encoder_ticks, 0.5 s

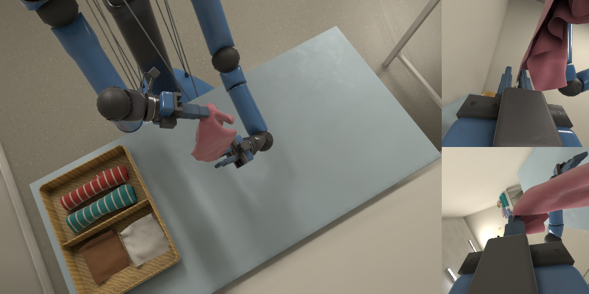R joints -4 49 114 56 -109 75, 580 -4 517, 35 81 -47, -18 -43 -88, 2. L joints -5 37 43 125 -87 -95, 652 -14 303, 8 -83 55, -99 -1 12, 18. Torso joints 672. Base. Camera 932 -107 1318, -29 12 -95, 49 87 -4
2001,2608,3351,2690,803,2898,2,1996,2473,2537,3466,1056,966,18,672,0,0,2048

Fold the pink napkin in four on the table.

2001,2608,3351,2690,803,2898,0,1995,2497,2500,3466,1048,954,18,672,0,0,2048
